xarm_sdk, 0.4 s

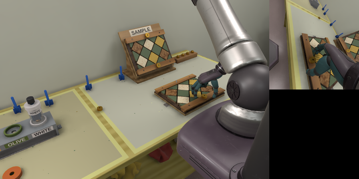R 368 -248 51, 0 0 -100, 64 77 0, 72, tips 17 3 124, 24 89 125, 6 90 126, -10 40 65, -21 39 59. Base. Camera -134 464 610, 72 -45 -53, -55 -83 -4
arm.set_servo_cartesian([367.9, -248.5, 50.9, 179.9, 0.2, 140.4])
arm.set_gripper_position(636)
arm.move_thumb(17.2, 2.5, 124.2)
arm.move_index(23.9, 89.0, 125.5)
arm.move_middle(5.9, 89.7, 125.6)
arm.move_ring(-9.6, 40.5, 65.5)
arm.move_little(-21.5, 39.2, 59.4)
base.move(0.0, 0.0, 0.0)

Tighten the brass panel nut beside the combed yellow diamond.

arm.set_servo_cartesian([369.8, -248.2, 53.4, 179.9, 0.2, 140.4])
arm.set_gripper_position(524)
arm.move_thumb(15.3, 9.8, 124.4)
arm.move_index(23.9, 82.9, 125.5)
arm.move_middle(5.9, 83.6, 125.7)
arm.move_ring(-9.6, 40.5, 65.6)
arm.move_little(-21.3, 39.2, 59.4)
base.move(0.1, 0.1, 0.0)
